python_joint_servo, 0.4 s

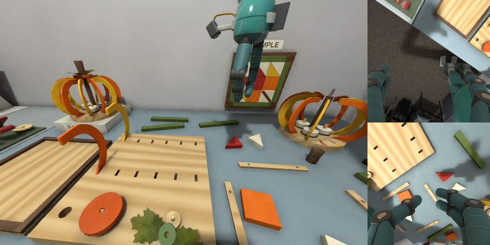R joints 87 80 -69 123 98 -89 122, 375 -261 169, -3 -5 -100, 51 -86 3, 23, tips 0 -21 145, 12 20 147, -12 19 146. L joints 107 110 -71 124 -61 101 -49, 299 371 316, 0 0 -100, 0 -100 0, 126, tips 0 75 145, 12 -74 147, -12 -74 147. Torso joints 476. Base. Head -25 29. Camera 190 -39 236, 79 -37 -48, -43 -90 0
right.servo_j([1.515, 1.400, -1.204, 2.148, 1.717, -1.561, 2.128])
right.gripper.move(0.023)
right.move_thumb(0.000, -0.021, 0.145)
right.move_index(0.012, 0.020, 0.147)
right.move_middle(-0.012, 0.019, 0.146)
left.servo_j([1.864, 1.919, -1.235, 2.161, -1.067, 1.765, -0.855])
left.gripper.move(0.126)
left.move_thumb(0.000, 0.075, 0.145)
left.move_index(0.012, -0.074, 0.147)
left.move_middle(-0.012, -0.074, 0.147)
torso.move(0.476)
base.move(0.000, 0.000, 0.000)
head.move(-0.441, 0.499)

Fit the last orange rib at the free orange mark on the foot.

right.servo_j([1.608, 1.097, -1.224, 2.058, 1.673, -1.605, 1.732])
right.gripper.move(0.024)
left.servo_j([1.865, 1.920, -1.234, 2.161, -1.066, 1.765, -0.856])
